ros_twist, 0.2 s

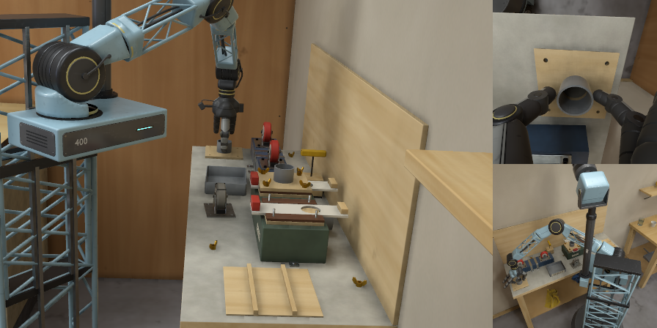R -81 801 44, 0 0 -100, -64 77 0, 60, tips 0 -43 176, 30 125 157, 0 40 178, -30 125 157. Camera 1332 -962 672, -57 77 -30, 79 61 6

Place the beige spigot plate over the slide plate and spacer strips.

twist: {linear: {x: 0.000, y: 0.000, z: 0.000}, angular: {x: 0.00, y: 0.00, z: 0.00}}
gripper: {position: 0.051}
thumb: {thumb_x: 0.000, thumb_y: 0.013, thumb_z: 0.000}
index: {index_x: 0.000, index_y: 0.000, index_z: 0.000}
middle: {middle_x: 0.000, middle_y: -0.014, middle_z: 0.000}
ring: {ring_x: 0.000, ring_y: 0.000, ring_z: 0.000}
